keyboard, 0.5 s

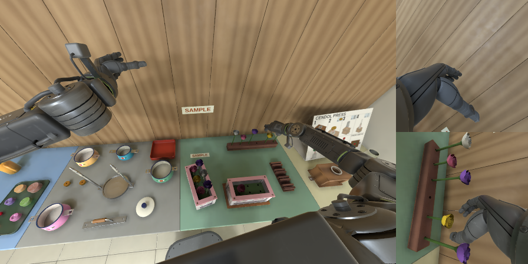R 440 585 524, 35 83 43, -77 -1 64, 46, tips 13 10 104, 20 69 105, 5 69 105, -8 34 55, -17 33 50. L -181 134 376, 55 4 83, 84 -1 -55, 81, tips 13 10 103, 18 -89 104, 3 -90 105, -11 -90 102, -24 -88 86. Base. Camera 725, 0 74 67, 100 0 0

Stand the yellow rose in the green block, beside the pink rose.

R> f25 s2
